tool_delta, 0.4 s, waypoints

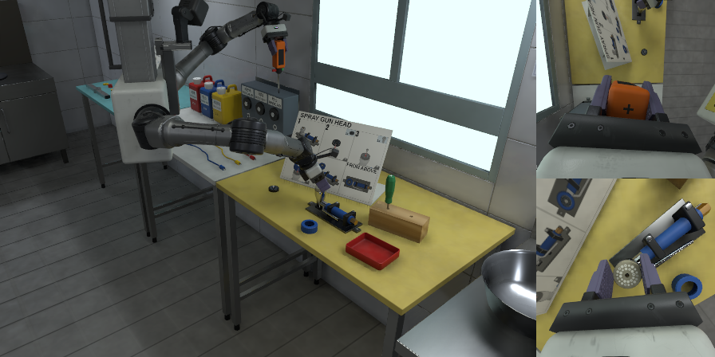R 195 773 1450, 53 85 7, 13 0 -99, 43. L 43 370 1872, 28 82 -51, -88 0 -48, 42. Base. Camera 884, 0 46 89, 100 1 0

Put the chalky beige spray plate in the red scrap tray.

R512506485500500506491 L500500499500500500484 B500500500
